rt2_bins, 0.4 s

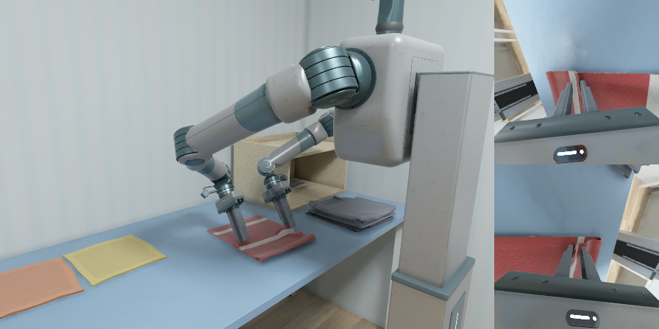R 443 -137 36, -57 5 -82, -82 7 57, 20. L 485 80 34, -57 5 -82, 82 -7 -57, 21. Base. Camera -339 892 563, 69 -69 -22, -71 -71 1

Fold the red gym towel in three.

0 139 127 129 126 108 128 215 137 127 129 126 108 128 214 128 128 128
